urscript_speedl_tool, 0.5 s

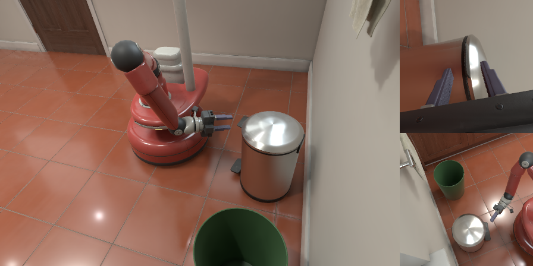R 59 720 824, 96 17 21, 17 -98 3, 46. Camera 1084, -6 68 73, 100 9 0

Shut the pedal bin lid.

speedl(in_tool([0.001, 0.097, -0.088, 0.00, 0.00, 0.00]), a=5)
rq_move(149)
